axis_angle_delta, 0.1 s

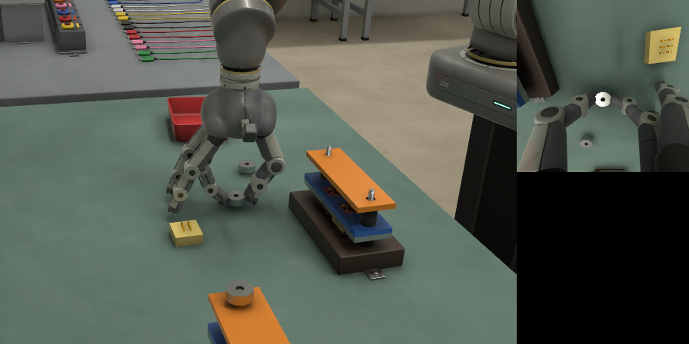R 590 -66 30, -1 0 -100, 88 -47 0, 23, tips 0 -24 175, 30 97 176, 0 22 178, -30 98 176. Camera 1179 768 552, -54 -72 -43, -81 58 5

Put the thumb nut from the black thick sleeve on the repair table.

position: 0.0 0.0 -0.6; rotation: -0.27 -0.56 0.79 0.5; gripper: 0.8; thumb: 0.0 1.0 -0.3; index: 0.0 0.0 0.0; middle: 0.0 -1.7 -0.6; ring: 0.0 0.0 0.0
